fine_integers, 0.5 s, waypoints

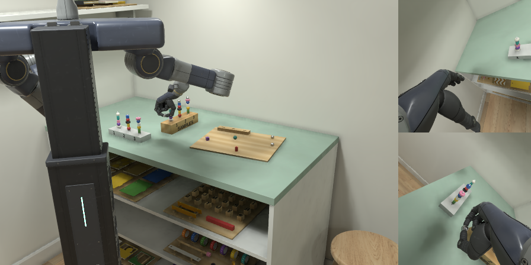R 511 -299 111, 1 3 -100, 59 80 3, 3, tips 18 33 106, 19 59 108, 6 44 65, -10 42 58, -21 41 52. L 495 182 218, 0 0 -100, -100 0 0, 96, tips 15 12 123, 21 -106 124, 4 -106 125, -13 -107 122, -28 -104 102. Base. Camera -1185 -183 683, 92 -15 -36, -17 -99 -2
51062,-29904,11148,9818,29792,462,326,1765,3327,10620,1852,5867,10805,621,4438,6453,-1003,4174,5763,-2149,4074,5210,49549,18166,21849,-22209,22214,49,9600,1504,1199,12309,2110,-10567,12423,401,-10620,12530,-1255,-10690,12154,-2815,-10437,10222,0,0,0

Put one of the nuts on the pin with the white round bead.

62297,-13805,12711,8717,30043,511,0,1777,3622,10485,1844,5508,10670,619,4458,6522,-1045,4121,5803,-2115,4076,5204,49556,18185,21815,-22206,22222,23,9600,1504,1199,12309,2110,-10567,12423,401,-10620,12530,-1255,-10690,12154,-2815,-10437,10222,-6,8,1
